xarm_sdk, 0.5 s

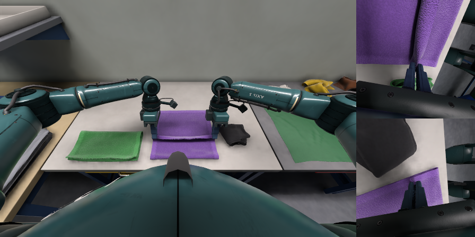R 401 -155 850, -37 0 -93, -93 1 37, 4. L 401 99 850, -37 0 -93, -93 0 37, 5. Base. Head 0 50. Camera 106 0 1310, 64 0 -77, 0 -100 0
right.set_servo_cartesian([400.7, -155.0, 850.0, 158.2, -0.3, -90.2])
right.set_gripper_position(28)
left.set_servo_cartesian([401.4, 99.2, 850.4, 158.0, 0.1, -89.9])
left.set_gripper_position(39)
base.move(0.0, 0.0, 0.0)
head.move(0.0, 50.0)

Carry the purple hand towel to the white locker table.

right.set_servo_cartesian([410.2, -155.3, 828.7, 155.3, -0.2, -90.2])
right.set_gripper_position(0)
left.set_servo_cartesian([411.2, 98.6, 829.1, 155.3, 0.0, -89.8])
left.set_gripper_position(53)
